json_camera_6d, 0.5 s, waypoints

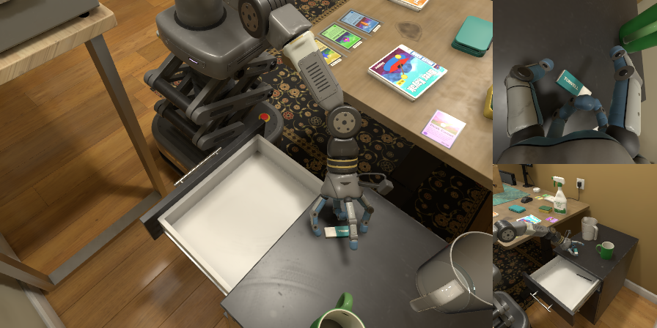R 201 139 681, 4 98 20, -100 5 -5, 83, tips 0 -48 123, 68 0 124, 0 48 124, 17 0 79. Camera 769, 2 -54 -84
{"arm": {"position": [0.201, 0.139, 0.681], "rotation": [0.060, 0.196, -0.979, -0.997, 0.055, -0.050], "gripper": 0.083, "thumb": [0.000, -0.048, 0.123], "index": [0.068, 0.000, 0.124], "middle": [0.000, 0.048, 0.124], "ring": [0.017, 0.000, 0.079]}}

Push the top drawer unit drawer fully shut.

{"arm": {"position": [0.196, 0.117, 0.665], "rotation": [0.060, 0.196, -0.979, -0.997, 0.055, -0.050], "gripper": 0.082, "thumb": [0.000, -0.049, 0.123], "index": [0.073, 0.000, 0.123], "middle": [0.000, 0.048, 0.124], "ring": [0.017, 0.000, 0.079]}}
